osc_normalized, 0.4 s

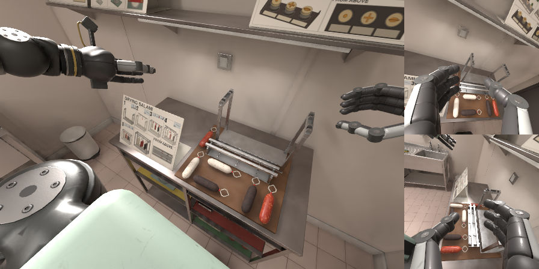R 530 -81 1373, 9 90 -42, 97 2 25, 46, tips 0 -33 145, 23 31 146, 0 31 146, -23 31 146. L 399 430 1396, 89 -20 -41, -5 -94 35, 46, tips 0 33 145, 23 -31 147, 0 -31 147, -23 -31 147. Base. Camera 125 52 1588, 58 37 -72, 54 -84 0

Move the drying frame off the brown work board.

[-0.004, -0.013, 0.001, 0.000, 0.000, 0.000, 0.26, 0.000, 0.000, 0.000, 0.000, 0.000, 0.000, 0.000, 0.000, 0.000, 0.000, 0.000, 0.000, -0.004, -0.013, 0.004, 0.000, 0.000, 0.000, 0.27, 0.000, 0.000, 0.000, 0.000, 0.000, 0.000, 0.000, 0.000, 0.000, 0.000, 0.000, 0.000, 0.064, 0.206, 0.068]
